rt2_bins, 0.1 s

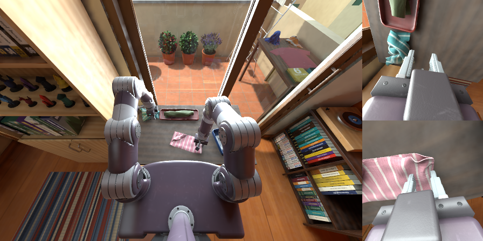R 356 -140 14, 0 1 -100, -25 -97 -1, 37. L 542 210 135, 10 1 -100, -100 0 -10, 39. Base. Head 0 57. Camera 13 0 898, 54 0 -84, 0 -100 0

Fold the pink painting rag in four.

0 128 128 128 128 128 128 163 128 128 128 128 128 128 149 128 128 128 128 128
